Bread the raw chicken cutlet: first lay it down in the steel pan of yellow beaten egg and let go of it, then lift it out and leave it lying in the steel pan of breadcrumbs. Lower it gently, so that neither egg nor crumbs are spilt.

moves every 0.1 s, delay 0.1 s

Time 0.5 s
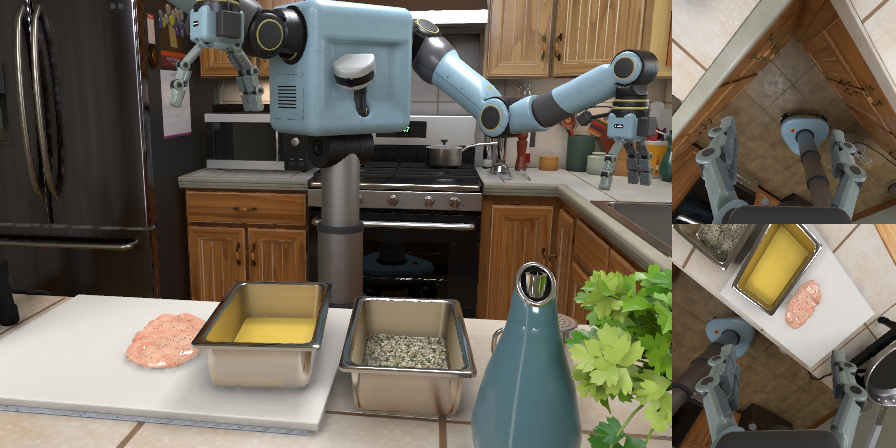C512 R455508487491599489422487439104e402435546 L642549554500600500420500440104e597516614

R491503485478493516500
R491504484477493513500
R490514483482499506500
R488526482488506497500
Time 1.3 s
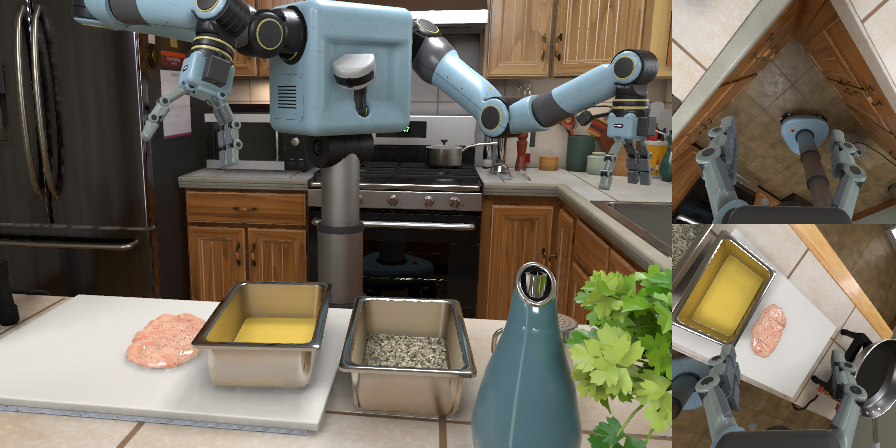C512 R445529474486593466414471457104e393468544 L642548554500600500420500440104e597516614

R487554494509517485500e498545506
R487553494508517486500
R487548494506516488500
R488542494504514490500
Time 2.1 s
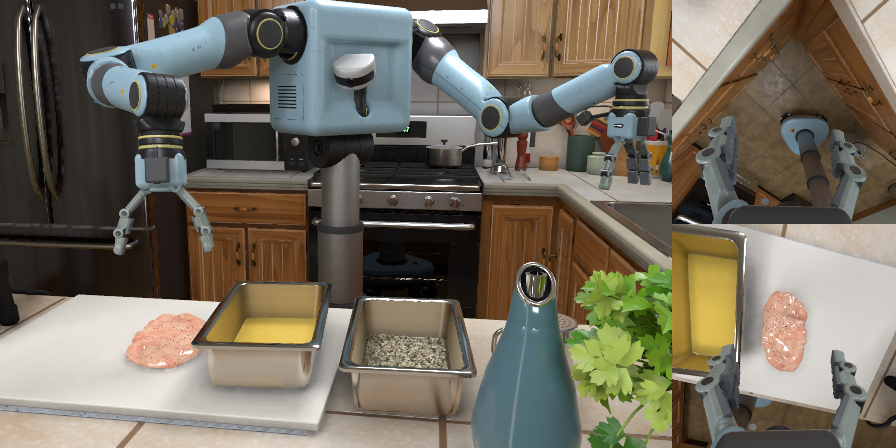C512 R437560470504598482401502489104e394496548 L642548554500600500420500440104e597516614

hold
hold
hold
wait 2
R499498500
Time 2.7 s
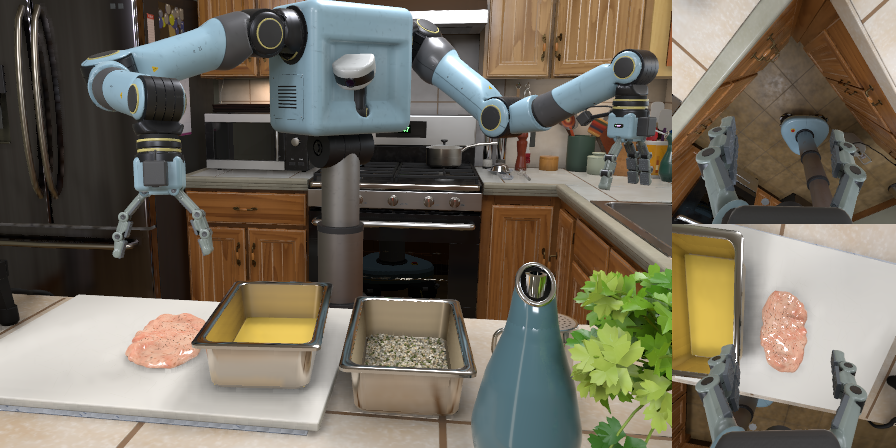C512 R437561470504598482401502489104e394496548 L642548554500600500420500440104e597516614

hold
hold
hold
R500501501 L500501500
R500506501e499505500 L500505500e500506500
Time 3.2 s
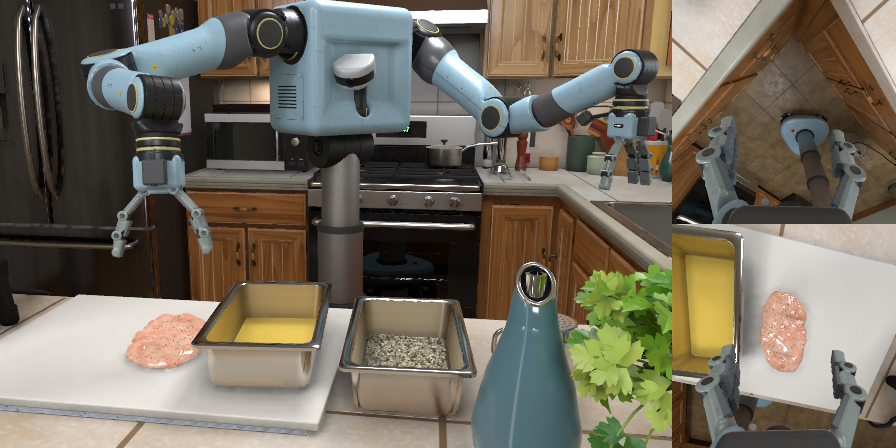C512 R437560469504598482401502489104e394495548 L642549554500600500420500440104e597516614

R500514501e499513500 L500514501e500515500
R500522500e500521500 L499522501e500523500
R500525500e501525500 L500526500e500525501
R500526500e501526500 L500526500e500525500
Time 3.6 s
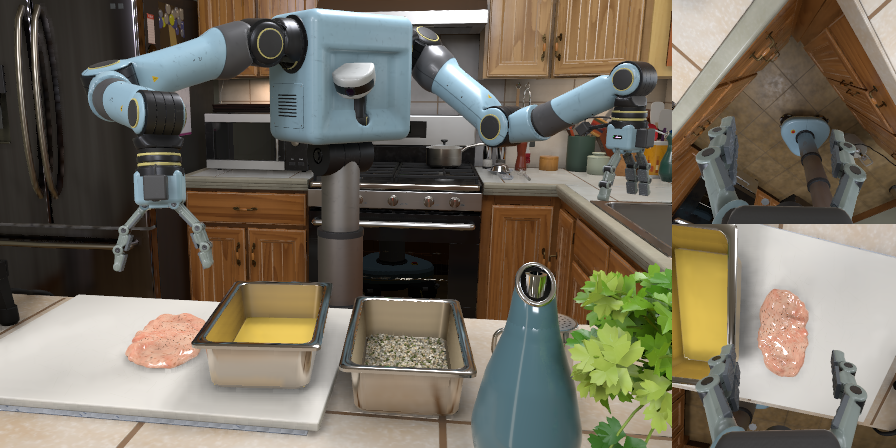C512 R437568470504598482401502489104e394503548 L642557554500600500420500440104e597524614

R500522500e500521500 L500522501e500524500
R500515500e498513499 L500515501e501520499
hold
hold
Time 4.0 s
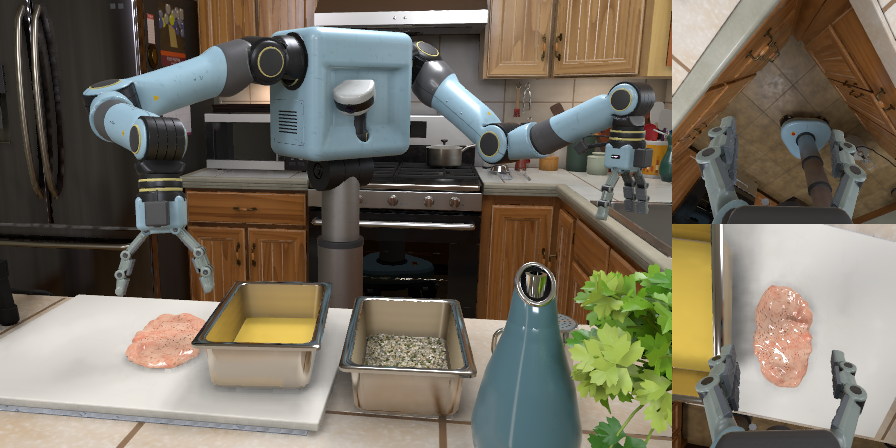C512 R437575469504598482401502489104e394509548 L642564554500600500420500440104e598532614

hold
hold
hold
R500514500499500500500
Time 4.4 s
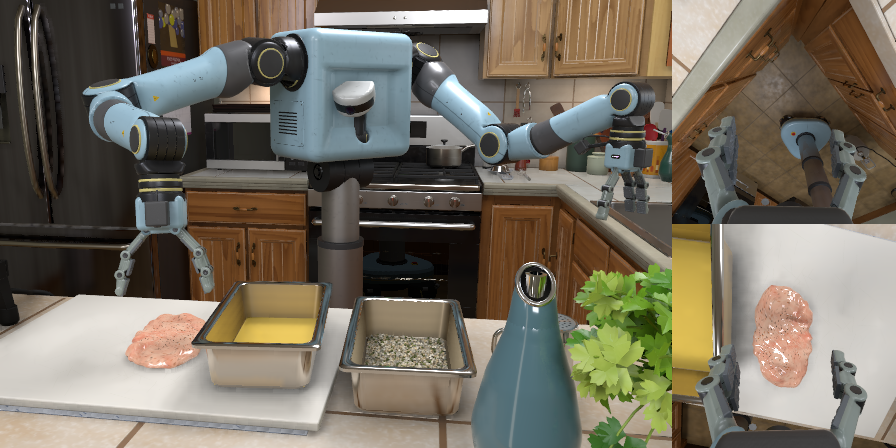C512 R437575469504598482401502489104e394509548 L642563554500600500420500440104e598532614

R501527499498501499500
R502535499
R504533498
R504526499499500500500
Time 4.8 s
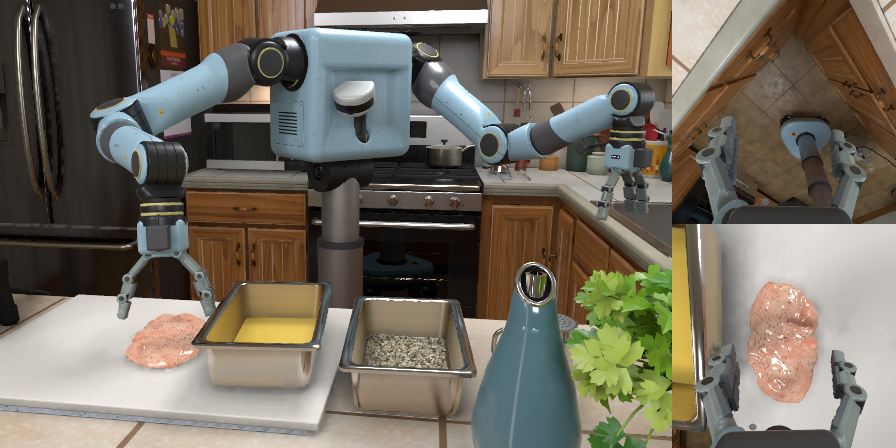C512 R437587469505598480401503490104e398522550 L642563554500600500420500440104e598532614

R503519500
R502513501
R501511501
hold
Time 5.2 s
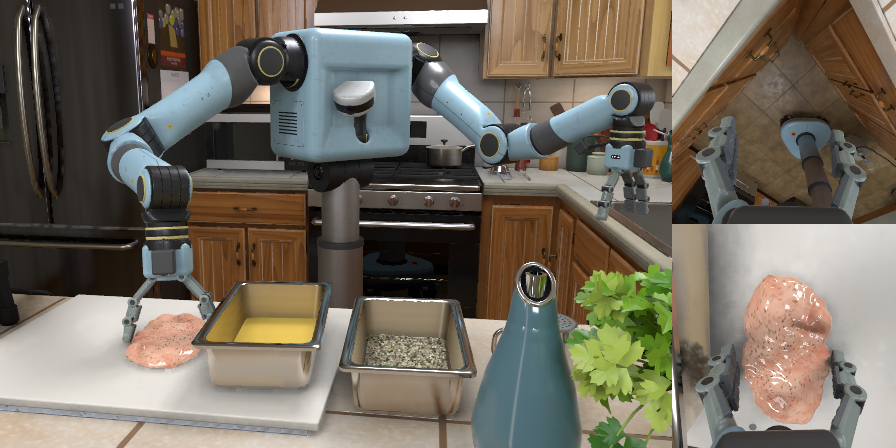C512 R439593469505598479401503490104e401528551 L642563554500600500420500440104e598532614

R500506501
hold
hold
R500502501500500500490
R500498500500500500490
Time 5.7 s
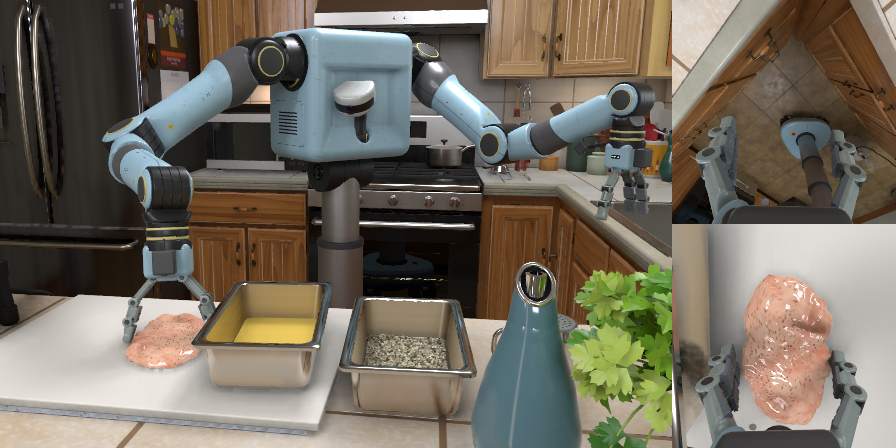C512 R439593469505598479401503490103e401528551 L642563554500600500420500440104e598532614

R500496500500500500490
R499497500500500500490
R500497501500500500490
R500498501500500500490
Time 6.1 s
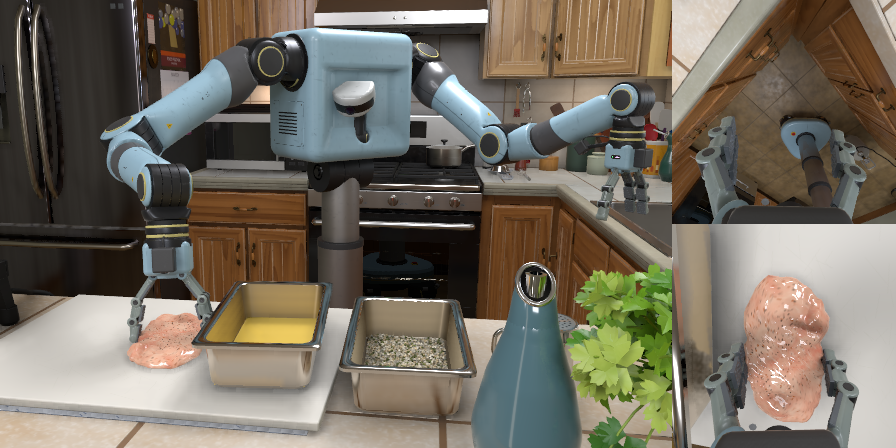C512 R439592469505598480401503490085e400527551 L642563554500600500420500440104e598532614

R500499500500500500490
R499499500500500500490
R499499500500500500490
R499499500500500501490
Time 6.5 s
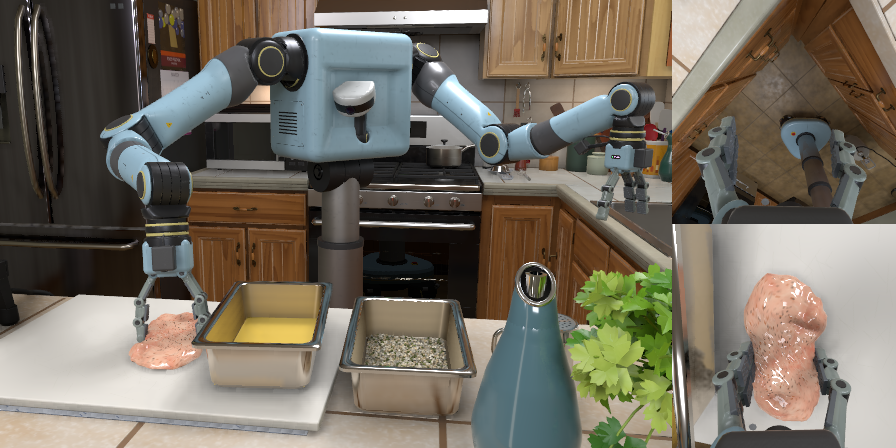C512 R439591469505598480401504490069e400526551 L642563554500600500420500440104e598532614

R499500500500500501490
R499500500499500500490
R499501500499500500490
R498501500500500501490
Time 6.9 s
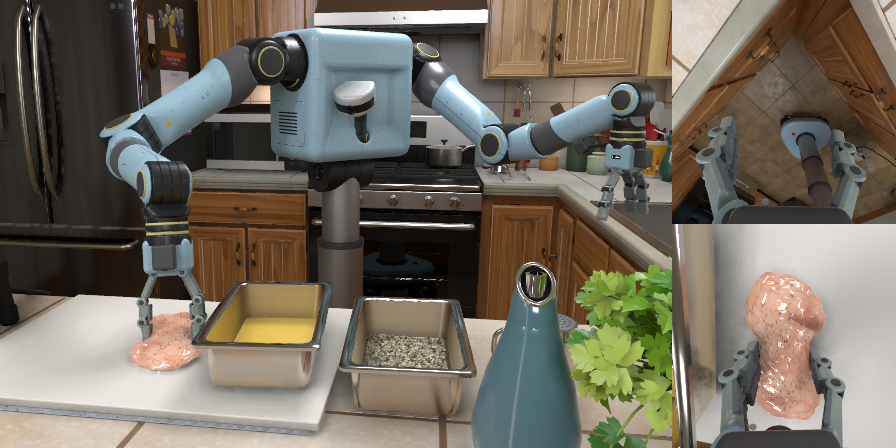C512 R439591469506598479401504490056e400526551 L642563554500600500420500440104e598532614

R499501500500500501490
R499501500500499501490
R498501500500499501490
hold
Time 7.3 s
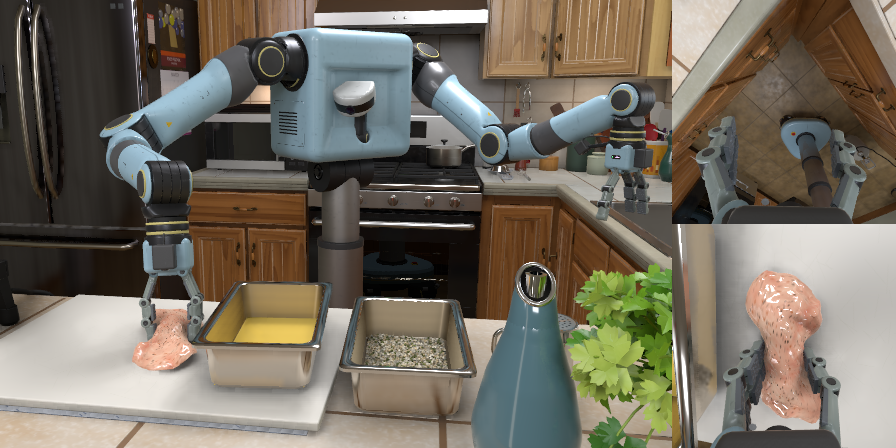C512 R439591469506598480401504490044e400526551 L642563554500600500420500440104e598532614

hold
hold
R499495501500500501495
R499488501
R499479500
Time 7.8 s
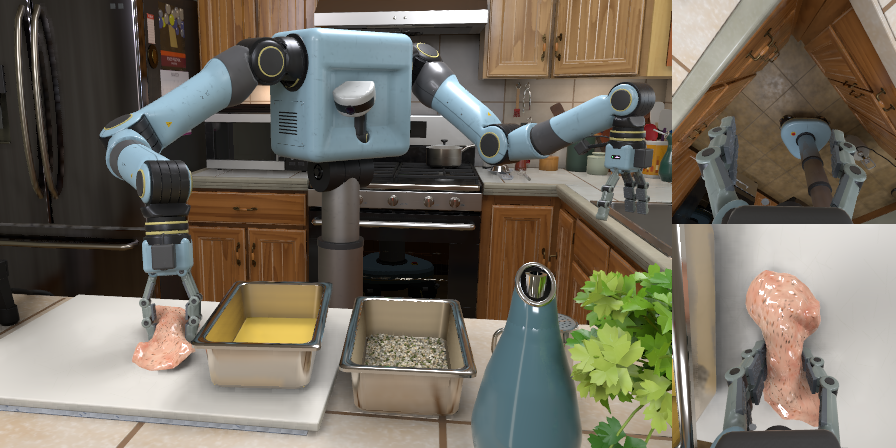C512 R439590469505598480401503490041e399524551 L642563554500600500420500440104e598532614

R500473501501500501500 L500500501
R500461500502501502500
R501451500503501502500
R503444500503501502500
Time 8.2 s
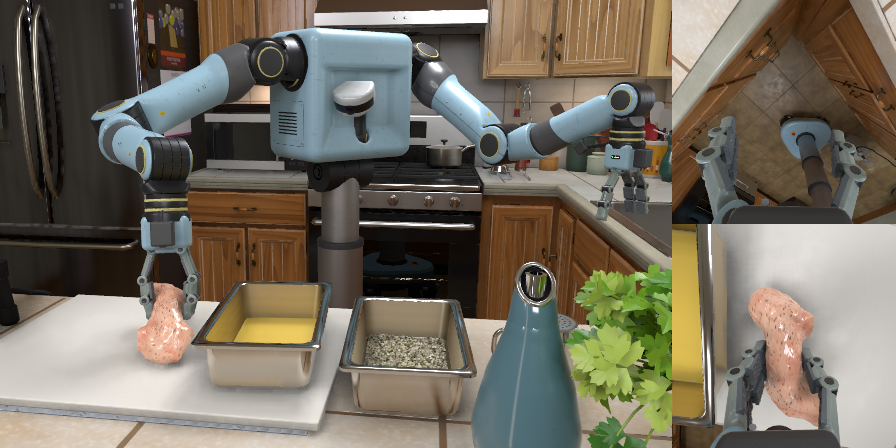C512 R438577469503598481400501491041e396514547 L642564554500600500420500440104e598532614

R507445499
R520454495499502499500
R533467492497504497500
R543482490497505497496
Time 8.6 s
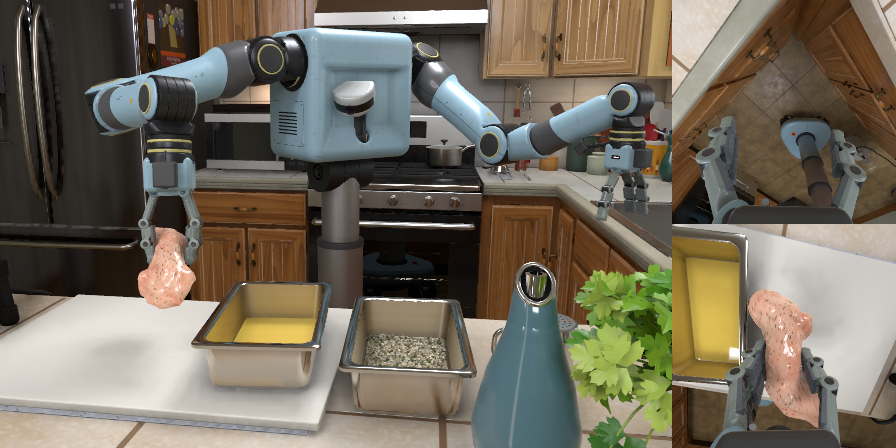C512 R444557468502598482400501493041e401514543 L642563554500600500420500440104e597532614

R548493489498506499508
R552500488499506500500
R553502488499506500500
R547506490499505500500
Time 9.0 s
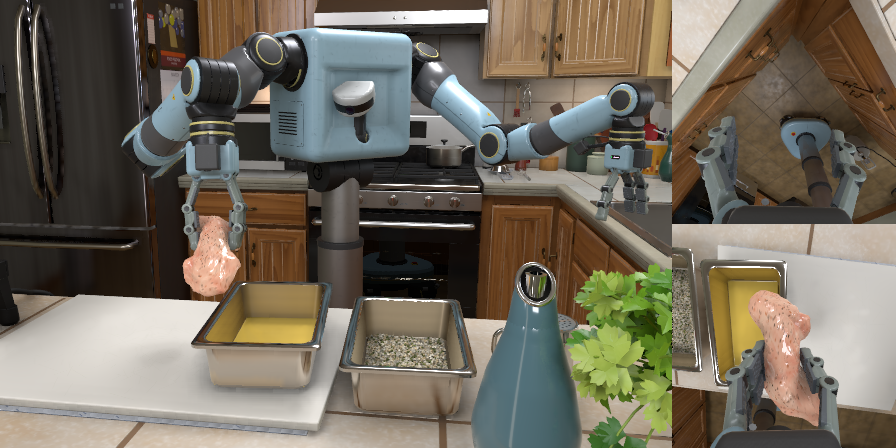C512 R463555462503598480400503501041e427532535 L642564554500600500420500440104e597532614

R538510493
R525511496499502500500
R515508497
R507504499
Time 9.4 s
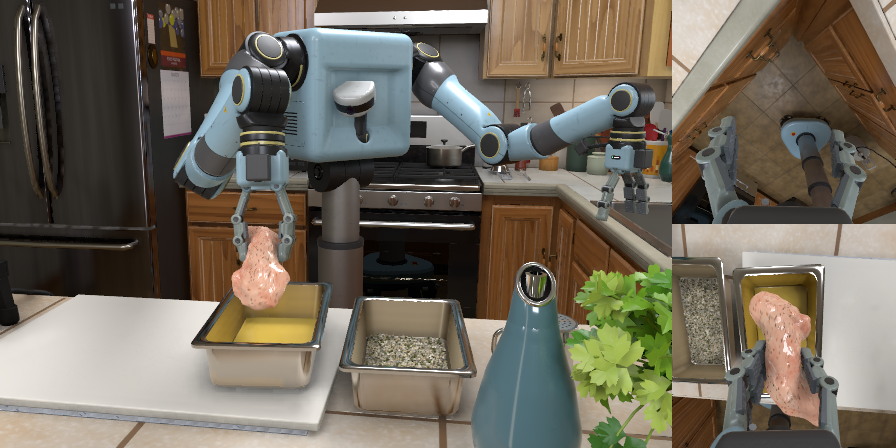C512 R477558459502598479400503505041e441537534 L642564554500600500420500440104e597532614

hold
hold
hold
hold
R499511500500501500500
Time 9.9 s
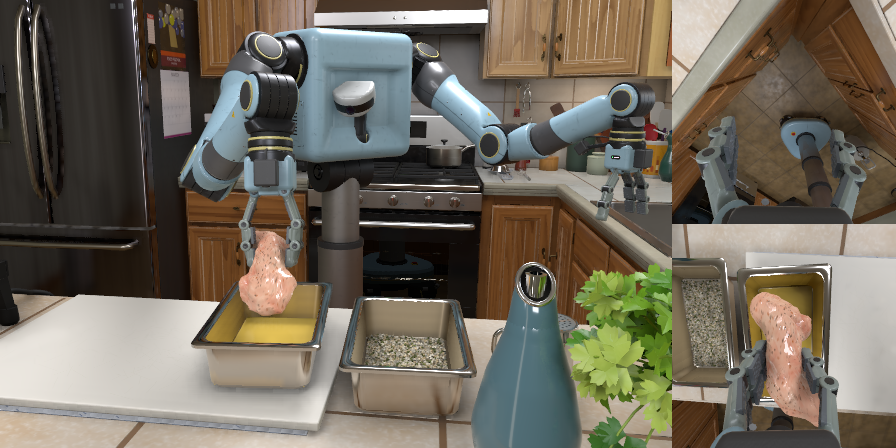C512 R478559459502598479400503505041e442538534 L642564554500600500420500440104e597532614

R499523500500503500500
R499532500500503500500
R499532500500503500500
R499529500
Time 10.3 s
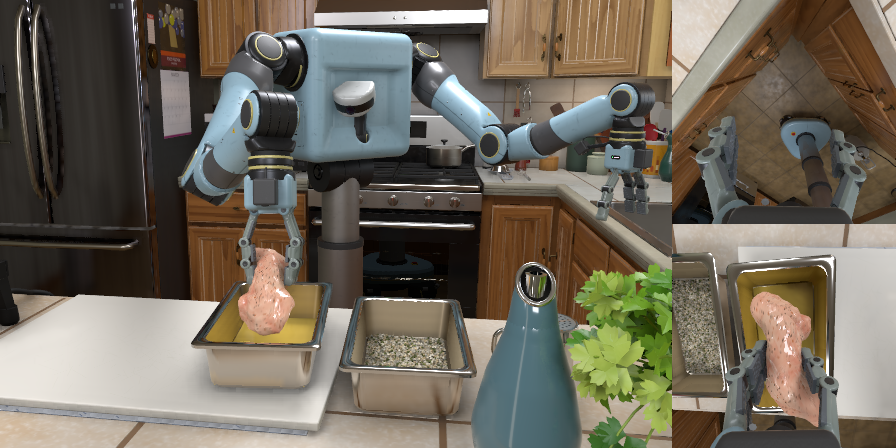C512 R478569459501598479400503509041e442541537 L642564554500600500420500440104e598532614

R500523500499501500500
R500518501
R500515501
R500514501
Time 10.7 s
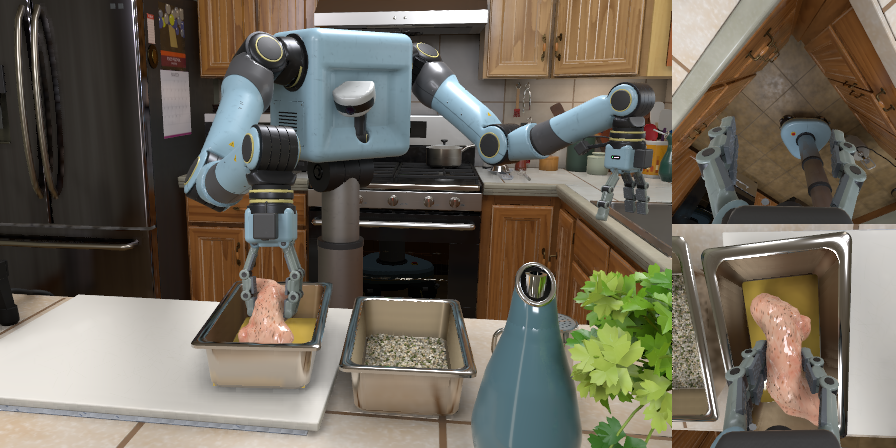C512 R477579458501598479401503510041e443544540 L642564554500600500420500440104e598532614

R500515501
R500515501
R500514501
R499513501
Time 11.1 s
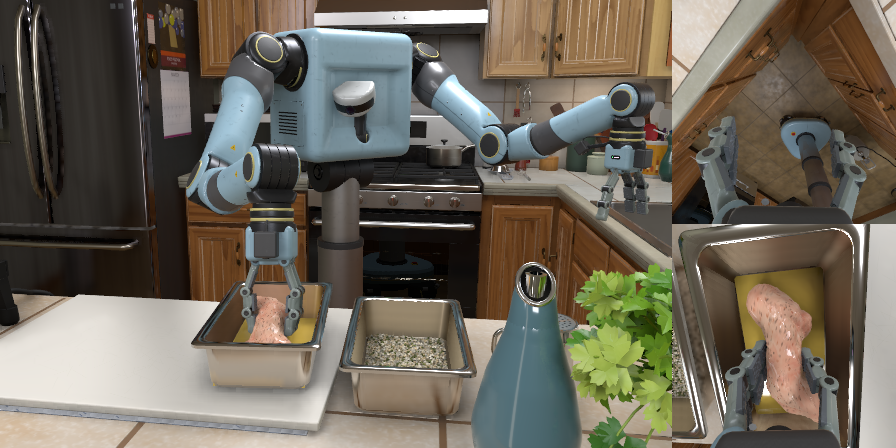C512 R478585458501598479401503510041e443546541 L642564554500600500420500440104e598532614

R499511501
R499507500
hold
R500500501
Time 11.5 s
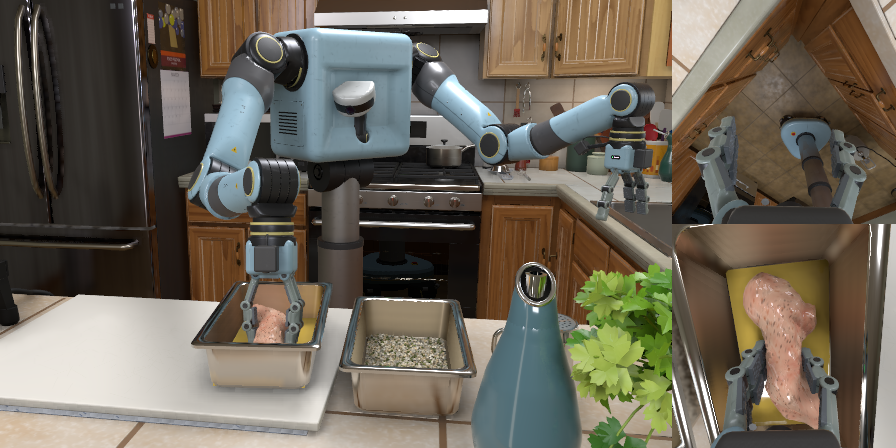C512 R477589458501598478401503510041e443547542 L642564554500600500420500440104e598532614

hold
R500500501501500500540
R500500500501498500540
R500500500500497500540
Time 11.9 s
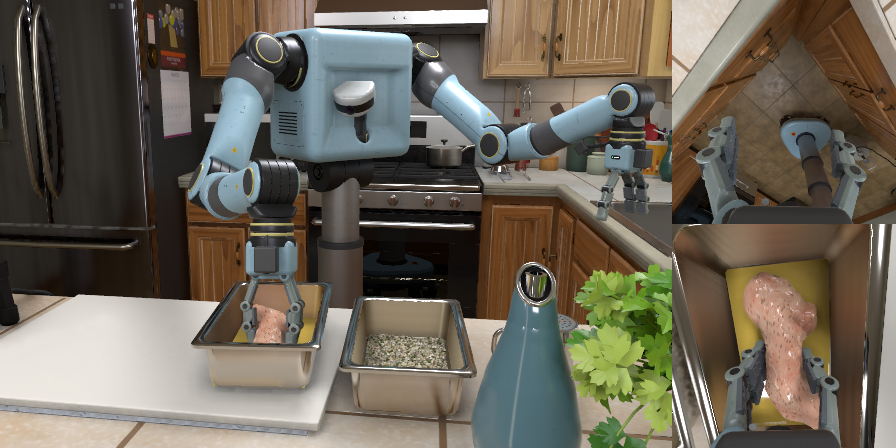C512 R477589459501598479401503510053e444547542 L642564554500600500420500440104e598532614

R500500500500496500531
R500500501500497500500
R500501500
R500500500
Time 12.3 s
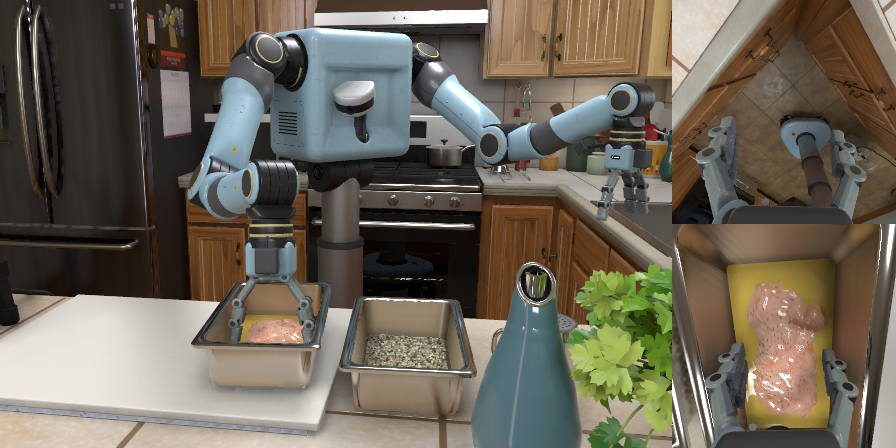C512 R478590459502598479400503505090e443547542 L642564554500600500420500440104e598532614

R500492500
R500484501
R500482501
R500486500
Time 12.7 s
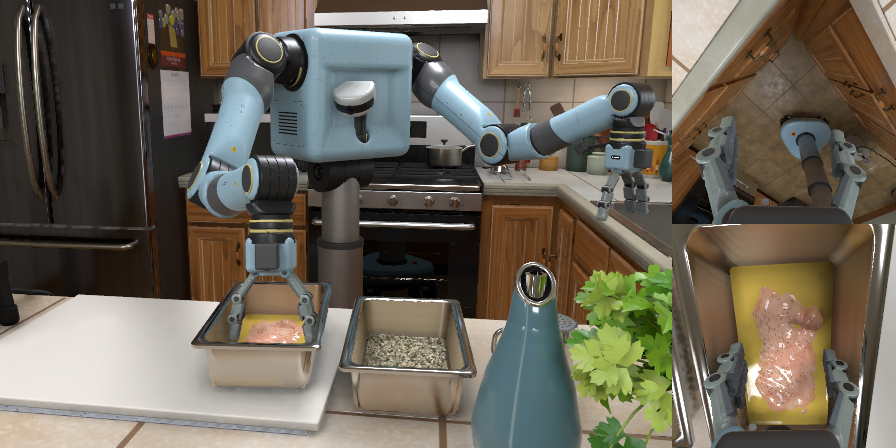C512 R478586459502598479400503505090e443546541 L642564554500600500420500440104e598532614

R499492500
hold
hold
hold
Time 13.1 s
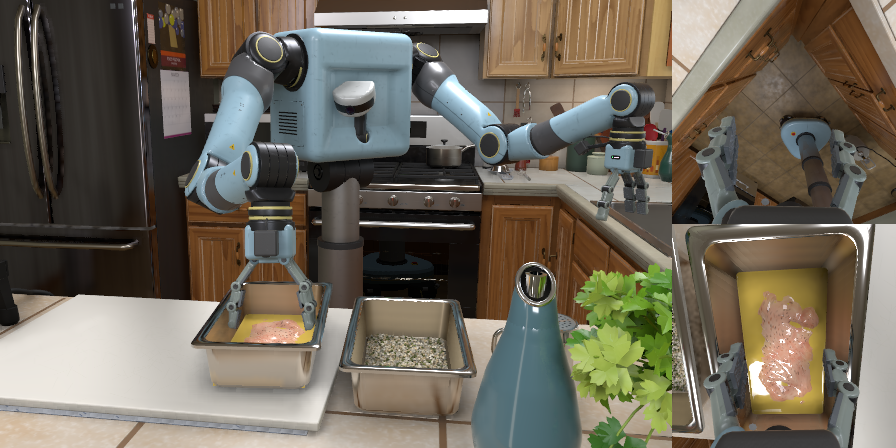C512 R477583459502598479400503505090e442545541 L642564554500600500420500440104e598532614

R501506500
R500513500
R500515501
R499512501
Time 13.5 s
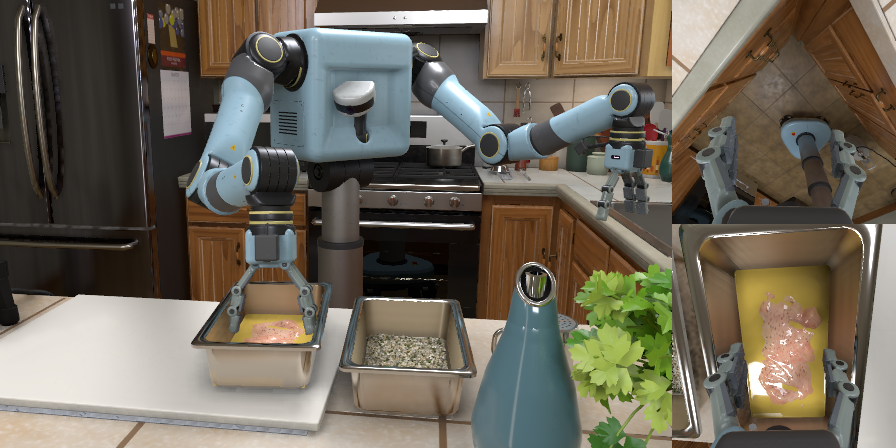C512 R477587458502598479400503505090e443546541 L642564554500600500420500440104e598532614

R500508501
R500507500
hold
hold
